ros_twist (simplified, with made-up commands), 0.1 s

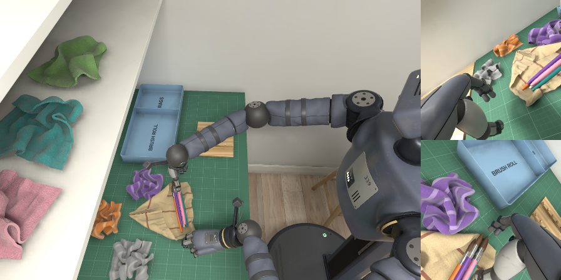R 671 -156 836, -9 28 -96, 28 -91 -29, 75, tips 15 2 124, 24 92 125, 7 92 125, -10 40 66, -22 39 60. L 569 95 853, 27 -6 -96, -96 -9 -26, 43, tips 15 -18 125, 24 -76 125, 6 -76 125, -10 -40 66, -22 -39 60. Base. Camera 513 447 1840, 3 -63 -78, -100 -4 0

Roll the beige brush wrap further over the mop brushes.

right_twist: {linear: {x: 0.001, y: 0.007, z: -0.058}, angular: {x: 0.01, y: -0.03, z: -0.03}}
right_gripper: {position: 0.076}
right_thumb: {thumb_x: 0.000, thumb_y: 0.000, thumb_z: 0.000}
right_index: {index_x: 0.000, index_y: 0.000, index_z: 0.000}
right_middle: {middle_x: 0.000, middle_y: 0.000, middle_z: 0.000}
right_ring: {ring_x: 0.000, ring_y: 0.000, ring_z: 0.000}
right_little: {little_x: 0.000, little_y: 0.000, little_z: 0.000}
left_twist: {linear: {x: 0.000, y: 0.000, z: 0.000}, angular: {x: 0.00, y: 0.00, z: 0.00}}
left_gripper: {position: 0.043}
left_thumb: {thumb_x: 0.000, thumb_y: 0.000, thumb_z: 0.000}
left_index: {index_x: 0.000, index_y: 0.000, index_z: 0.000}
left_middle: {middle_x: 0.000, middle_y: 0.000, middle_z: 0.000}
left_ring: {ring_x: 0.000, ring_y: 0.000, ring_z: 0.000}
left_little: {little_x: 0.000, little_y: 0.000, little_z: 0.000}
cmd_vel: {linear: {x: 0.000, y: 0.000}, angular: {z: 0.00}}
